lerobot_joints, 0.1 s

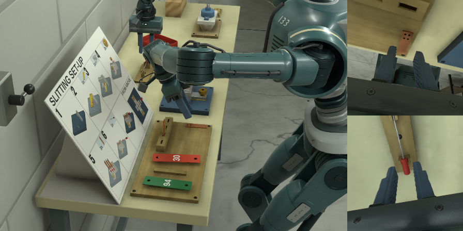R joints 98 38 -105 71 -81 82 -58, 569 -262 83, 1 0 -100, 100 1 1, 25. L joints 100 28 -113 97 -58 83 63, 372 104 62, -45 -2 -89, 5 -100 0, 28. Torso joints 384. Base. Camera 216 1493 891, 12 -85 -52, -99 -15 1
{"right_j1.pos": 97.7, "right_j2.pos": 38.0, "right_j3.pos": -105.1, "right_j4.pos": 71.5, "right_j5.pos": -81.0, "right_j6.pos": 81.8, "right_j7.pos": -58.2, "right_grip.pos": 23, "left_j1.pos": 100.0, "left_j2.pos": 28.4, "left_j3.pos": -112.5, "left_j4.pos": 96.7, "left_j5.pos": -58.1, "left_j6.pos": 82.8, "left_j7.pos": 62.6, "left_grip.pos": 25, "t1.pos": 383.9, "forward.pos": 0.0, "left.pos": 0.0, "turn_left.pos": 0.0}

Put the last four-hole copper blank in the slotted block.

{"right_j1.pos": 97.7, "right_j2.pos": 37.9, "right_j3.pos": -105.1, "right_j4.pos": 71.5, "right_j5.pos": -81.0, "right_j6.pos": 81.8, "right_j7.pos": -58.2, "right_grip.pos": 23, "left_j1.pos": 99.6, "left_j2.pos": 28.9, "left_j3.pos": -112.9, "left_j4.pos": 98.5, "left_j5.pos": -58.9, "left_j6.pos": 81.6, "left_j7.pos": 63.5, "left_grip.pos": 25, "t1.pos": 383.9, "forward.pos": 0.1, "left.pos": -0.1, "turn_left.pos": 0.0}
